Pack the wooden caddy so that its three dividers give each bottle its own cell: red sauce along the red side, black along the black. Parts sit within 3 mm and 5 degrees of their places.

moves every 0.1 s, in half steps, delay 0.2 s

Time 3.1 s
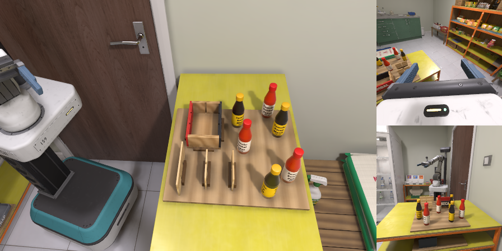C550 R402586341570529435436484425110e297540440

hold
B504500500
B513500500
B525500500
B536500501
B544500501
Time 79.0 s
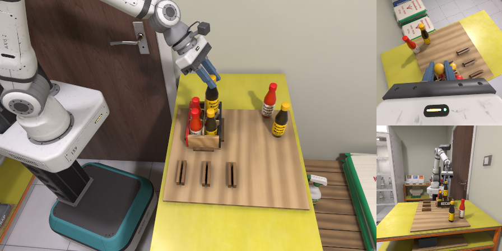C550 R508630398557577473457500410024e395537403

R498534501
R498546501
R500554500
R497560499
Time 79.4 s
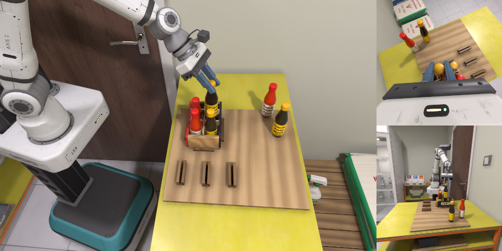C550 R508637398557578473457501410024e398538403

R498558501
R498548501
R498536501
R498524501
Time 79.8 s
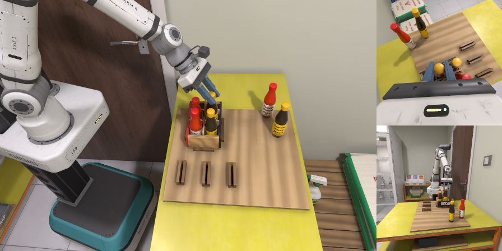C550 R508649398557578473457501410024e405541404

R498514501
hold
hold
R499502498500500500510
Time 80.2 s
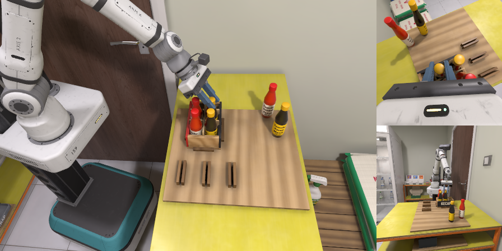C550 R508652398557577473457501410024e407543404

R499502498500500500508
hold
hold
hold
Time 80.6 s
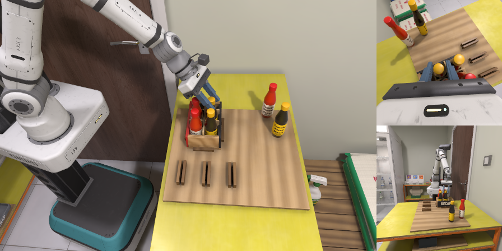C550 R508653398557577473457501410032e407543404

hold
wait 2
R500480500
R505460503500500500514
R525446511500498500500
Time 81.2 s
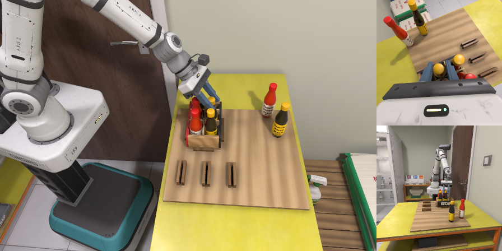C550 R508652398557578473457501410032e407542404

R551448521500494500500
R580466533500490500500
R598486537499488498500
R606498541499488498500
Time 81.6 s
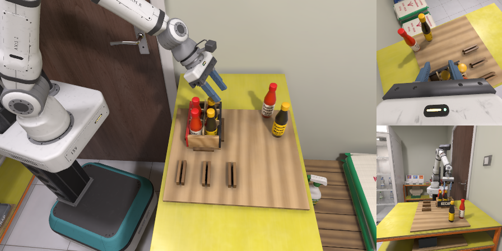C550 R519642403558577476461501408046e408543405

R607498543499488498500
R604496542499488498500
R602496540499488498500
R589500534499490498500
